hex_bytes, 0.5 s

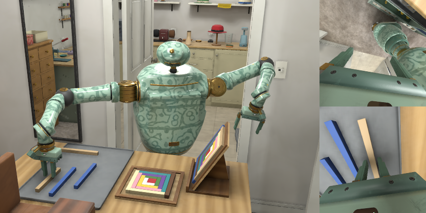R -462 771 1292, 1 100 0, -97 0 23, 28. L 467 695 1643, -19 96 19, -98 -19 0, 110. Base. Camera 806, 1 33 94, 100 -2 0

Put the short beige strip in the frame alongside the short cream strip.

8017F9825800800800BDC800800800800800800000800800800
